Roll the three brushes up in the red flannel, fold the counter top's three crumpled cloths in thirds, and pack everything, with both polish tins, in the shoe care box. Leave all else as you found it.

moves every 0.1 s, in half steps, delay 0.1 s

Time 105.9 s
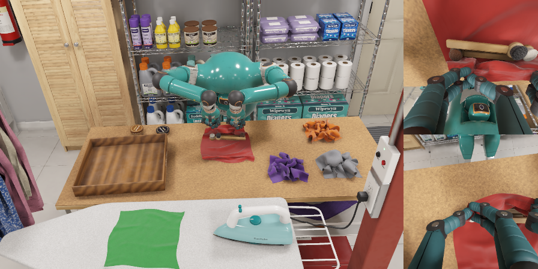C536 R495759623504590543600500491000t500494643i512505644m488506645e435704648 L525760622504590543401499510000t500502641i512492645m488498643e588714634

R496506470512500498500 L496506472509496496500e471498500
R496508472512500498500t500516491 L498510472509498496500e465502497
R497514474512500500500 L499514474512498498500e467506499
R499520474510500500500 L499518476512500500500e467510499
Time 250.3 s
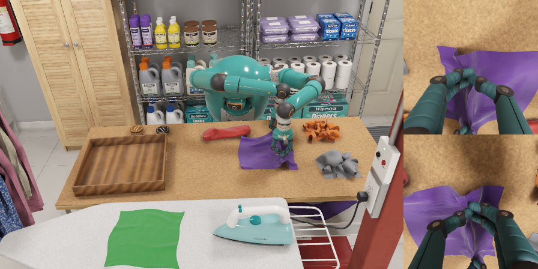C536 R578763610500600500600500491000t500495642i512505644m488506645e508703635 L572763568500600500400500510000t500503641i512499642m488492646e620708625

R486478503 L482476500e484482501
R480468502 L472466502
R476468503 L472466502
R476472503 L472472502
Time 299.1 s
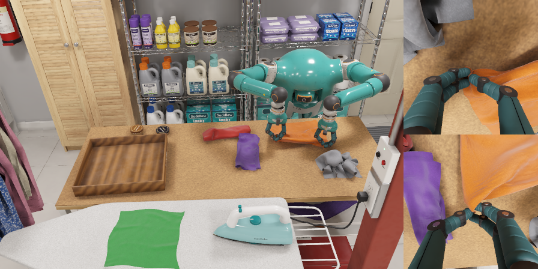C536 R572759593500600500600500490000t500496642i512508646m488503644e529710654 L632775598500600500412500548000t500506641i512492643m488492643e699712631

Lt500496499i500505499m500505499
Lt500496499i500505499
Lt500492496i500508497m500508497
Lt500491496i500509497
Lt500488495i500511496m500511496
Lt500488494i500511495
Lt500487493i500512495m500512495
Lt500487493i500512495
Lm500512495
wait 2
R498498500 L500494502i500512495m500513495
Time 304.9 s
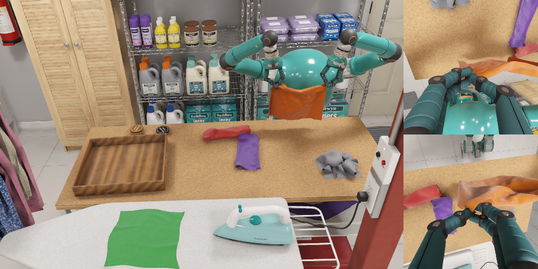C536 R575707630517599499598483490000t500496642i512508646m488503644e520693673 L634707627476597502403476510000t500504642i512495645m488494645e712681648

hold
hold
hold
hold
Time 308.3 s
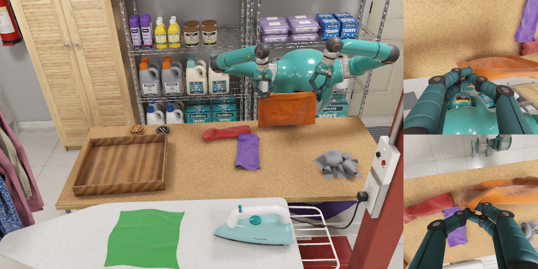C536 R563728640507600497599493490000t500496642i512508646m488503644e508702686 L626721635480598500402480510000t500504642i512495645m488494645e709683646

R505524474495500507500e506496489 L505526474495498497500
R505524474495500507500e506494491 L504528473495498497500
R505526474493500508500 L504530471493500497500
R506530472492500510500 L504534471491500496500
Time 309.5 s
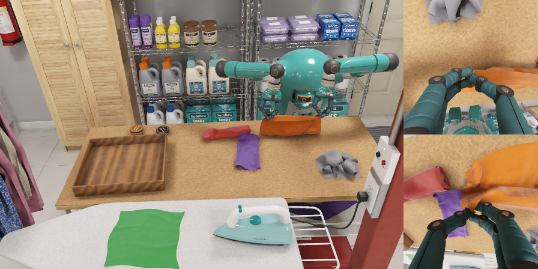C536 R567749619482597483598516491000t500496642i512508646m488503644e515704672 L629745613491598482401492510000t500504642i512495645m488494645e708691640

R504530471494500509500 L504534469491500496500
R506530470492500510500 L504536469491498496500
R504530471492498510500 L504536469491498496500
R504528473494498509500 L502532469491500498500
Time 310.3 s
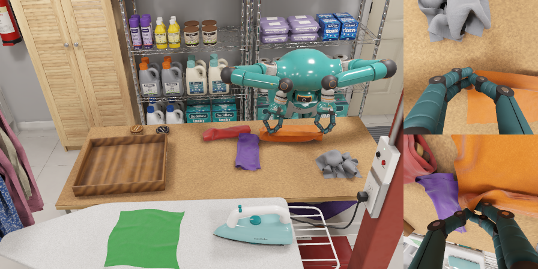C536 R568761608470592474595529491000t500496642i512508646m488503644e521708661 L630759600496596471400499510000t500504642i512495645m488494645e705697636

R508524478496498509500 L505528476e501510496
R508522480495498507500 L509528476496500501500
R508520482497498507500 L509526476496500501500m500514493
R509520484497500507500 L510526478
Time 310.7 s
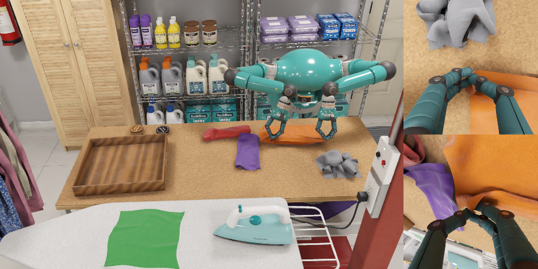C536 R570766603465589471594534491000t500496642i512508646m488503644e525709657 L632765595496595468401500510000t500504642i512495645m488494645e705700635

R509518486497500507500 L509522484496500501500
R510518490499498504500 L510520488
R511514492498498502500 L512518491
R511514496 L511516494
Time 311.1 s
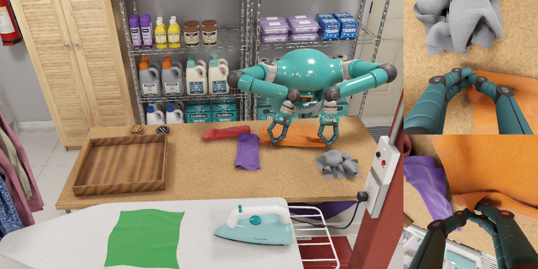C536 R573770600462587469592537491000t500496642i512508646m488503644e528710654 L634770592496594466401499510000t500504642i512495645m488494645e707703634

R511512496 L511512496
R510512498 L512510498
hold
R502502500
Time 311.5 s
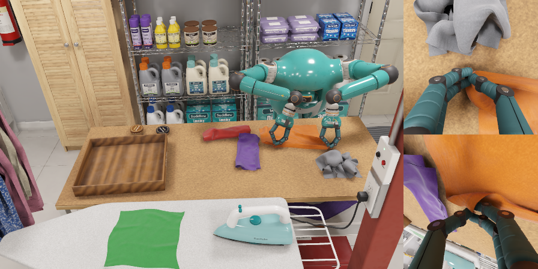C536 R574772600462587469592537491000t500496642i512508646m488503644e530712652 L636772591496594466401499510000t500504642i512495645m488494645e708704634

L500500500500500498500
hold
hold
R490494492498500500500 L493496497498500500500
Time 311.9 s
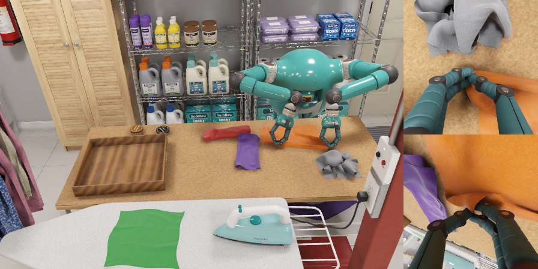C536 R574772600462587469592537491000t500496642i512508646m488503644e530711652 L636772591497594466401500510000t500504642i512495645m488494645e708704634

R484490481496498499500 L486492493494500501500
R481490477493498497500 L484490491492500502500
R481494477493498497500 L484492491494500501500
R481494475493498497500 L484496491494500499500
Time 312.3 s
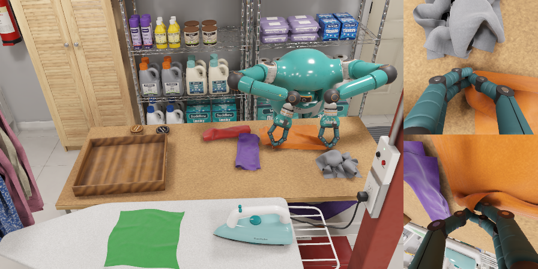C536 R571770595464586465593535491000t500496642i512508646m488503644e528711654 L633770590496592462401500510000t500504642i512495645m488494645e706703634

R481496475493498497500 L484498491494500499500
R483500475 L486500491
R483502475498498498500 L486502491496500501500
R484506475497498496500 L486504491496500501500
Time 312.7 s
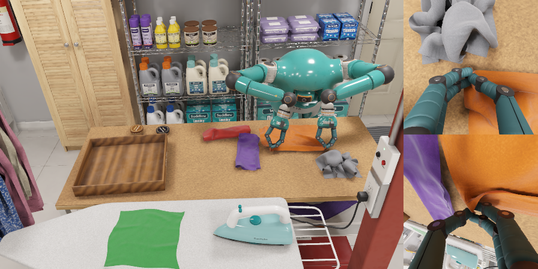C536 R567769590466586462594533491000t500496642i512508646m488503644e526712655 L629770588496591459401500510000t500504642i512495645m488494645e702704633

R483508475495498497500 L485506489496500501500
R483510475 L485508489
R485510477498500498500 L486510491498500500500
R491508486498500498500 L492506493498500500500
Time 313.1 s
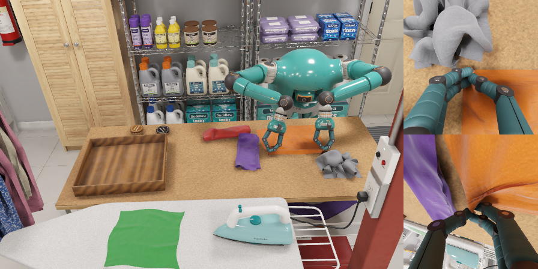C536 R563772584468586460595531490000t500496642i512508646m488502644e525714656 L626772585496590457401500510000t500504642i512495645m488494645e699705633

hold
hold
hold
hold
R500502498506500491500 L500502500504500499500
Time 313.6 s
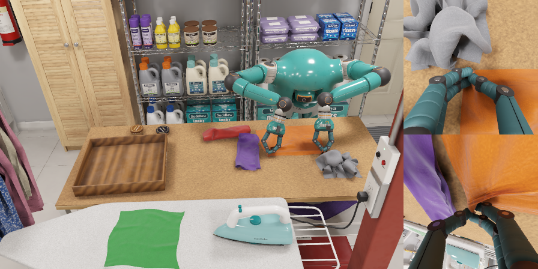C536 R563772584468585459595531491000t500496642i512508646m488502644e524714656 L626772585495590457401500510000t500504642i512495645m488494645e699705633

R497504496511502483500 L500502498510500498500
R497506496514504481500 L500504498512500500500
R497506496514502481500 L500504498512500500500
R497506496514502481500m500488494 L500502498510500498500
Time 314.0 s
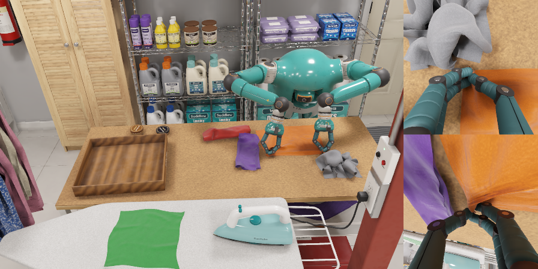C536 R563773583479593468598519491000t500496642i512508646m488502644e523715656 L626773585496593464401500510000t500504642i512495645m488494645e698707632

R497506496514504479500e498498502 L500502498510500498500
R497506496514504479500 L500504498512500500500
R497506496512502481500 L500504498512500500500
R500506498508500490500t500510495i500488495m500493497 L500502498t500490495i500508496m500510495
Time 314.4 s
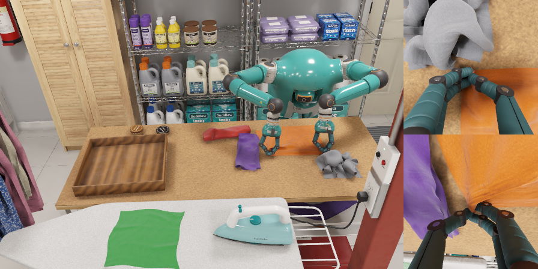C536 R562774583493597478599505490000t500496642i512508646m488502644e523716657 L626773584497596472401500510000t500504642i512495645m488494645e696708631

R500506500504500497500t500499500i500497498m500502500 Lt500501500i500499500m500501499
Rt500492503i500503501m500509502 Lt500508503i500494502m500495501
Rt500491503i500504501m500510502 Lt500510503i500493502m500494501
Rt500491503i500505501m500509502 Lt500509503i500493501m500494501
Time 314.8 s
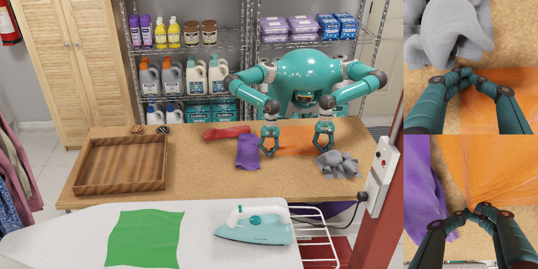C536 R562774582495598480599503490001t500490644i512507645m488508646e523716656 L626773584497596473401500510002t500510644i512491646m488491646e695709631

Rt500493501i500509502m500507501 Lt500507502i500494501m500495501
R502504500t500497500i500510502m500504500 Lt500503500
Ri500511503m500502500 L502498500i500498500m500497501
Ri500511503 Lm500497501
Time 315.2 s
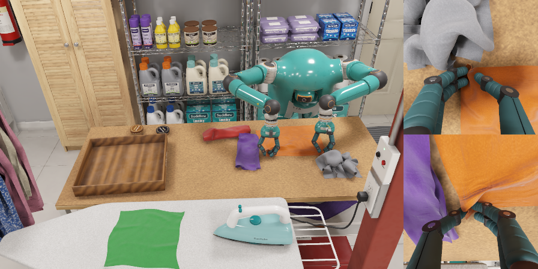C536 R562774582495598480599503490010t500485645i512510644m488514646e523716656 L626773584497596472401500510012t500515645i512486647m488486647e695708631

Rt500498500i500514503m500502500 Lt500502500i500498500m500496500
Ri500515503 Lm500497500
Ri500515504m500502500 Li500498500m500498500
Ri500514504 Lt500501500
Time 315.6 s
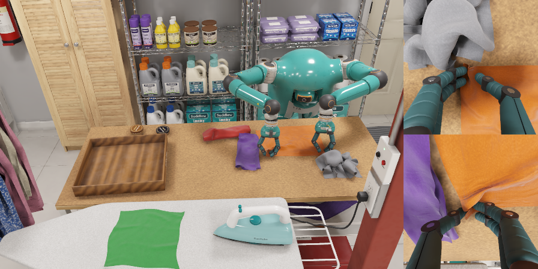C536 R562774582495598480599503490015t500483645i512514645m488516646e523716656 L626773584497596472401500510016t500517645i512484647m488483647e695708631

Rt500497500i500516504m500503500 Lt500503500i500497500m500498500
Ri500517504 L500500498
Ri500517504
R504506499i500516504 L500500500
Rt500497500i500519503m500503500 Lt500503500i500497500m500497500
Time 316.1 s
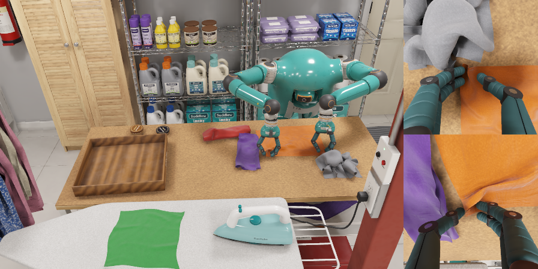C536 R562774582495598480599503490021t500480645i512518646m488519646e523716656 L626773584497596472401500510021t500520645i512481647m488481647e695708631

hold
Ri500519503 L500498498
hold
Rt500497500i500519503m500503500 L500500500t500503500i500497500m500497500
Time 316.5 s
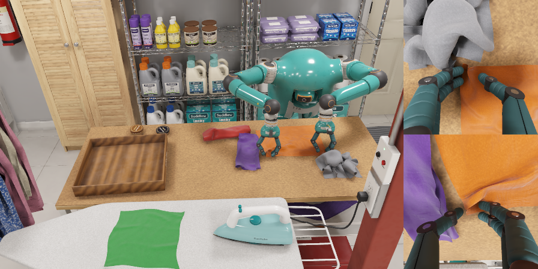C536 R562773582495598480599503490027t500477645i512523646m488521647e523716656 L626773584497596472401500510027t500523645i512479647m488479647e695708631

hold
hold
Ri500518503
Rt500497500i500520503m500503500 L500498498
L500494498
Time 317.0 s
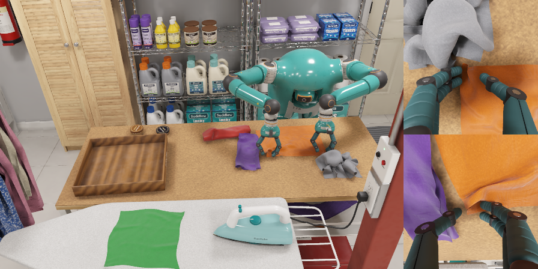C536 R562773582495598480599503490034t500474645i512526646m488525647e523716656 L626772584497596472401500510032t500525645i512476647m488476647e695708631

R506510501t500495500i500522502m500505500 L500492500
Ri500522502 L502490500
Rt500496500i500524501m500504500 L502488498
R504510499t500497500i500524501m500504500 L500488498
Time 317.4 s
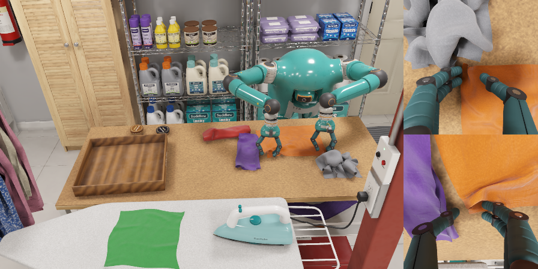C536 R562773582495598480599503490044t500469645i512531646m488529647e523716657 L626770584497596472401500510032t500525645i512476647m488476647e695707632

Rt500496500i500525501m500504500 L500490500
Rt500496500i500524500m500504500 L500490500
L500490498
L500494498
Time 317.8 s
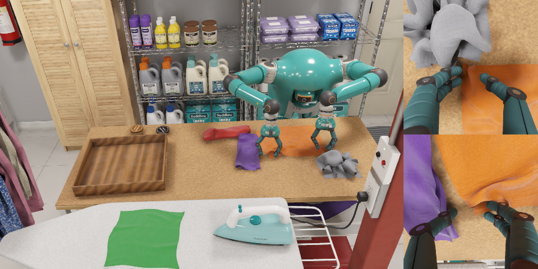C536 R562773582495598480599503490053t500466645i512539646m488533647e523716657 L626768584497596472401500510032t500525645i512476647m488476647e695706632

Ri500516501
Ri500514501
Ri500513501
Ri500511501
Ri500510502
Ri500509502
Ri500508502
Ri500507502
L502502498
Ri500506501
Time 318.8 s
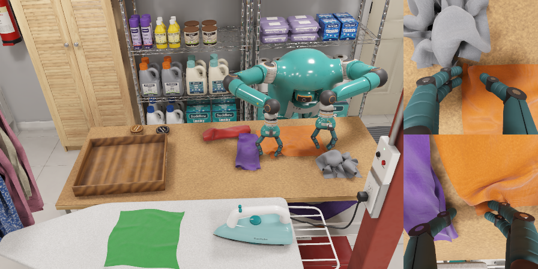C536 R563773582496598480599502490054t500465645i512538647m488533647e523716657 L626768584497596472401500510032t500525645i512476647m488476647e695706632

Ri500506501
Ri500505501
Ri500504501
R500512498t500502500i500497500m500498500
R499510496i500495500
R496508493t500504500i500495500m500496500
R494506489i500495500
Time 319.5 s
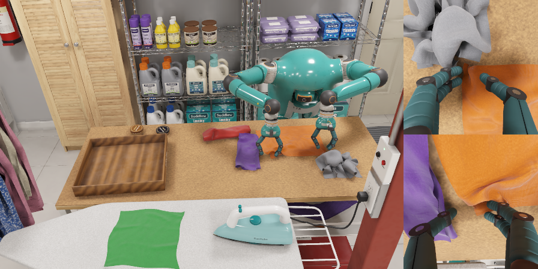C536 R563773582496598480600502491051t500466645i512536647m488532647e524716656 L626768584497596472401500510032t500525645i512476647m488476647e695706632

R492506489t500505500i500495500m500496500
R492506489i500495500m500497500
R494506489t500505500i500495500m500495500
R494506489i500495500
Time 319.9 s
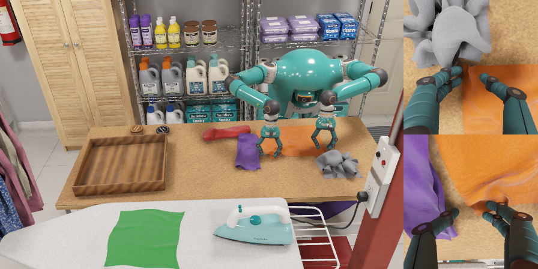C536 R562773580496598480600502490043t500471645i512534647m488528647e524717655 L626768584497596472401500510032t500525645i512476647m488476647e695706632

R494506491t500502500i500493500m500498500
R492506491t500506498i500495499m500496499
R492506489t500512496i500490498m500491497
R494506489t500520493i500485496m500485495
